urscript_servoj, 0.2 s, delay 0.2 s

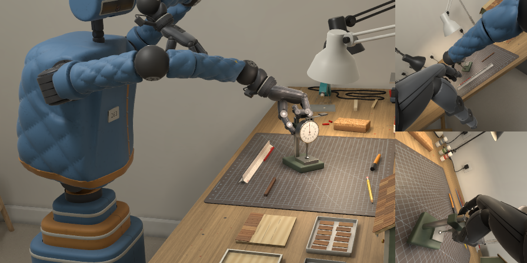R joints 118 13 -116 71 56 -50 46, 773 -92 120, 38 -35 -86, 87 46 20, 20, tips 17 21 124, 26 71 125, 6 43 70, -13 40 63. L joints 142 2 -87 102 94 -93 100, 424 -83 279, 0 0 -100, -100 0 0, 96, tips 17 13 122, 29 -106 123, 6 -107 125, -18 -107 121. Torso joints 223. Camera 1065 -1885 668, -31 91 -29, 95 31 -5
servoj([2.0650, 0.2208, -2.0318, 1.2386, 0.9728, -0.8757, 0.7960]) # right
rq_move(203) # right
set_thumb([0.017, 0.021, 0.124]) # right
set_index([0.026, 0.071, 0.125]) # right
set_middle([0.006, 0.043, 0.070]) # right
set_ring([-0.013, 0.040, 0.063]) # right
servoj([2.4827, 0.0342, -1.5146, 1.7744, 1.6402, -1.6161, 1.7430]) # left
rq_move(0) # left
set_thumb([0.017, 0.013, 0.122]) # left
set_index([0.029, -0.106, 0.123]) # left
set_middle([0.006, -0.107, 0.125]) # left
set_ring([-0.018, -0.107, 0.121]) # left
set_torso([0.223])

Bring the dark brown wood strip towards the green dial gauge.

servoj([2.1407, 0.2157, -1.9983, 1.2950, 1.0322, -0.9493, 0.7814]) # right
set_middle([0.006, 0.044, 0.074]) # right
set_ring([-0.013, 0.040, 0.066]) # right
servoj([2.4838, 0.0340, -1.5138, 1.7739, 1.6408, -1.6167, 1.7425]) # left
